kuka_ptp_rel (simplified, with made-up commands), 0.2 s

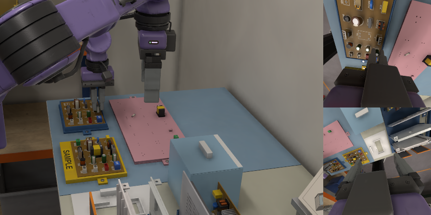R joints 154 54 49 114 90 112 -153, 413 -240 1115, 0 0 -100, -28 -96 0, 94. L joints 146 -5 2 122 14 -27 89, 419 222 856, 0 0 -100, 99 -11 0, 11. Torso joints 723. Base. Camera 106 -1045 1484, 35 83 -44, 93 -36 4

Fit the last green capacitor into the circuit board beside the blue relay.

R: PTP_REL {A1 0.03, A2 0.08, A3 -0.05, A4 0.01, A5 -0.04, A6 0.01, A7 -0.05}
L: PTP_REL {A1 -0.58, A2 -0.16, A3 -0.03, A4 -0.19, A5 0.09, A6 0.28, A7 0.04}
L: GRIP(7.3)
